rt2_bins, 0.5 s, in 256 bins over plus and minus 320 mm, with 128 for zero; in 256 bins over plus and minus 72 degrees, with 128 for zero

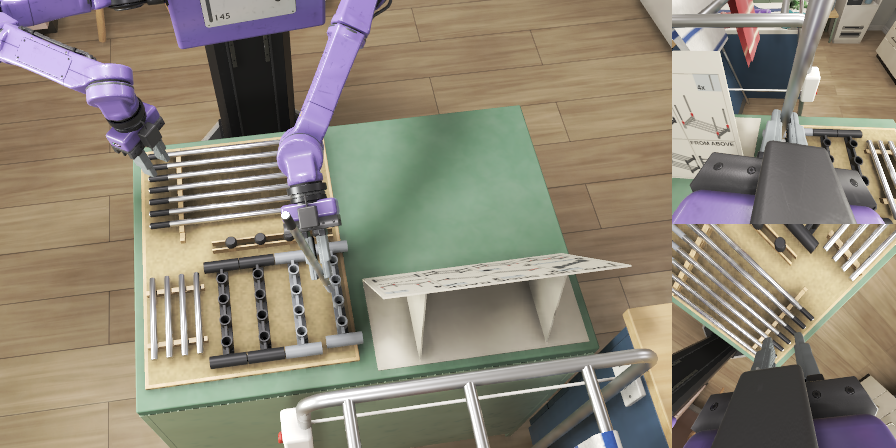R 445 -247 175, 14 15 -98, 73 -69 0, 30. L 763 11 215, 88 -4 -47, -13 -97 -18, 11. Base. Camera 1274 -91 1357, -46 12 -88, 23 97 1

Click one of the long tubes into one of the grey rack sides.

0 128 128 128 128 128 128 173 135 138 111 115 122 153 255 128 128 128
